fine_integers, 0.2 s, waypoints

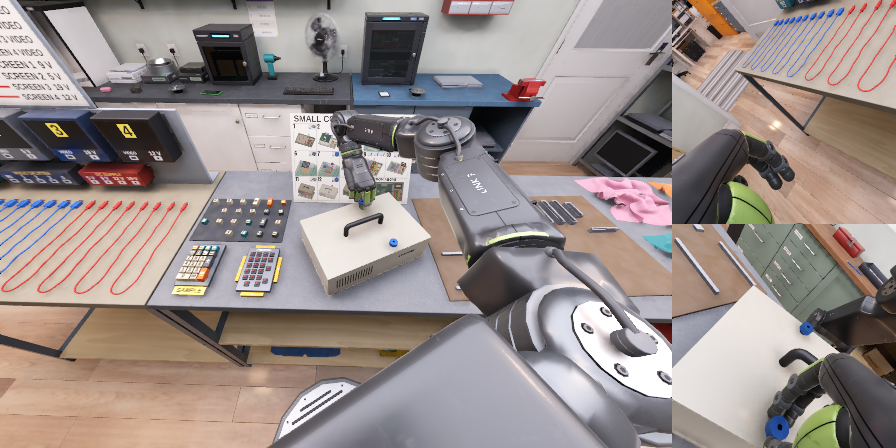R 500 -344 113, 0 0 -100, -100 9 0, 13, tips 15 29 124, 24 57 125, 6 58 126, -10 44 56, -22 42 51. L 346 468 219, 0 0 -100, -82 -57 0, 39, tips 15 -20 124, 23 -74 126, 6 -74 125, -10 -40 66, -21 -39 60. Base. Head -28 48. Camera 92 -36 572, 59 -31 -74, -47 -88 0
50031,-34391,11255,21164,-23187,-11,1319,1513,2922,12397,2399,5727,12535,594,5754,12573,-996,4350,5560,-2193,4199,5064,34551,46833,21865,-27846,14518,17,3950,1492,-1968,12412,2324,-7396,12568,585,-7440,12545,-985,-3991,6586,-2142,-3920,5954,0,0,0,-4872,8365

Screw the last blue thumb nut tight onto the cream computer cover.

50046,-34428,11248,22002,-22380,-16,1517,1513,2720,12399,2403,5934,12535,595,5964,12575,-1027,4290,5581,-2154,4199,5055,34584,46880,21841,-27835,14516,1,3872,1495,-2043,12402,2321,-7378,12473,569,-7496,12455,-997,-4071,6521,-2098,-3931,5901,-30,-34,-1,-4869,8365
